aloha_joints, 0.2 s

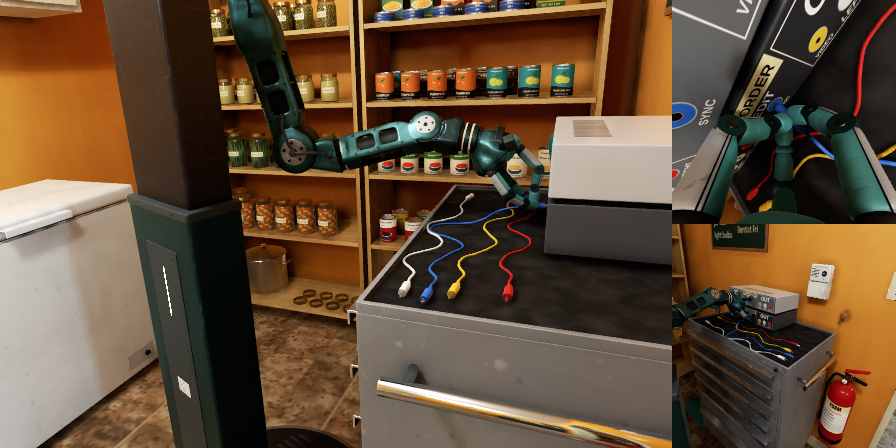R joints 52 6 97 147 26 33, 366 -452 1009, 26 -60 -75, -30 69 -66, 0, tips 0 0 146, 10 6 151, -9 5 151. Torso joints 813. Base. Camera -536 -844 1272, 66 69 -30, 71 -70 -5
[0.915, 0.108, 1.689, 2.566, 0.455, 0.569, 0.00, 0.000, 0.000, 0.146, 0.010, 0.006, 0.151, -0.009, 0.005, 0.151, 0.813, 0.000, 0.000, 0.000]

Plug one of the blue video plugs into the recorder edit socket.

[0.921, 0.130, 1.659, 2.566, 0.440, 0.570, 0.15, 0.000, 0.011, 0.138, -0.020, -0.012, 0.127, 0.020, -0.012, 0.127, 0.813, 0.000, 0.000, 0.000]
